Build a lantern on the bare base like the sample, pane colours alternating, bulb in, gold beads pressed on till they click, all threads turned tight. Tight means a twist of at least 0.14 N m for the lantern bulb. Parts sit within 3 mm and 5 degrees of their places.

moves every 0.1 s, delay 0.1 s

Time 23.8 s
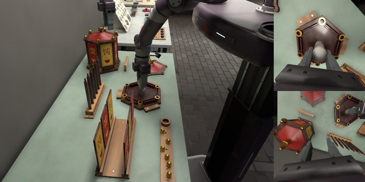C535 R463588508500600500544500410049e507478490 L506644459500600500526500403044e538533428

L502499499500558500500
L501499499500558500500
L501499499500558500500
L501499499500558500500
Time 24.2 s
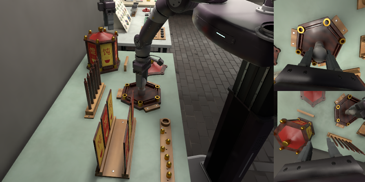C535 R463588508500600500544500410049e507478490 L506644459500600499442500419044e538533428

L501499498500557500500
L501499498500557500500
L501499498500558500500
L501499499500559500500
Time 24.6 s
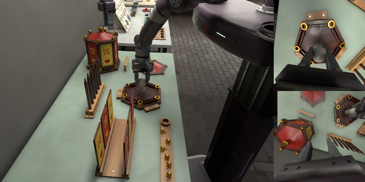C535 R463588508500600500544500410049e507478490 L506644459500600499400500492044e538533428

L501499499500558500500
L501499499500558500500
L501499499500558500500
L501499499500558500500
